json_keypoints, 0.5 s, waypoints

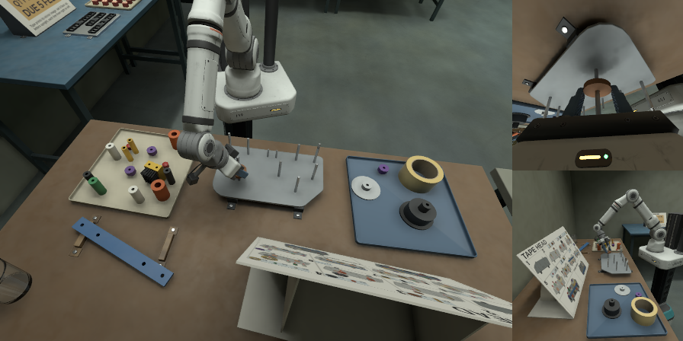R 498 -112 94, -25 46 -85, -88 -48 0, 49. Base. Camera 980 -185 721, -59 16 -79, 24 97 2
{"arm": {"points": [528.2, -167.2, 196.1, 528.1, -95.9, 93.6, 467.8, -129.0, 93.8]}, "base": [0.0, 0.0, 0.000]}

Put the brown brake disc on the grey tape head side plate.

{"arm": {"points": [527.8, -166.9, 156.3, 523.5, -98.2, 53.7, 471.9, -126.4, 53.8]}, "base": [-0.2, 0.0, 0.000]}
